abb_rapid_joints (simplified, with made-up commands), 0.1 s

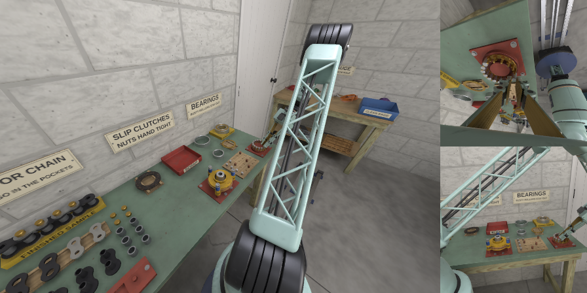R joints 77 50 84 22 81 25, 321 -669 79, 24 60 -76, -93 38 0, 13. Torso joints 27. Base. Camera 36 144 670, 51 -60 -61, -76 -65 0
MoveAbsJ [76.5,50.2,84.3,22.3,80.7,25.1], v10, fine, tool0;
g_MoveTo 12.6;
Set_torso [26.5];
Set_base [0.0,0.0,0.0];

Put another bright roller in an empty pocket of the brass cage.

MoveAbsJ [76.5,50.7,84.6,22.4,79.8,24.9], v60, fine, tool0;
g_MoveTo 9.0;
Set_base [0.0,-0.2,0.0];
